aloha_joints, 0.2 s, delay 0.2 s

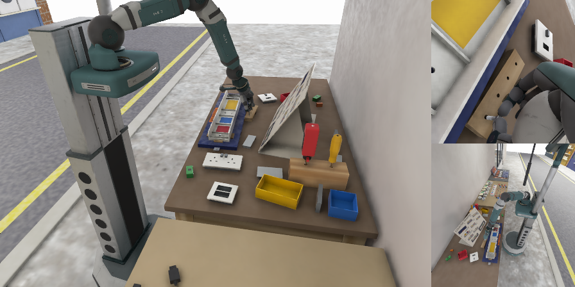R joints -49 69 87 -7 -42, 460 435 41, 31 -26 -91, 14 96 -23, 0, tips 17 35 106, 20 54 107, 6 44 66. Torso joints 865. Base. Camera 728 -828 688, -28 79 -54, 95 32 -3
[-0.847, 1.209, 1.527, -0.117, -0.736, 0.00, 0.017, 0.035, 0.106, 0.020, 0.054, 0.107, 0.006, 0.044, 0.066, 0.865, 0.000, 0.000, 0.000]

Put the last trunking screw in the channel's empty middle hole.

[-0.847, 1.179, 1.547, -0.106, -0.736, 0.01, 0.018, 0.037, 0.105, 0.020, 0.052, 0.106, 0.006, 0.044, 0.065, 0.865, 0.000, 0.000, 0.000]
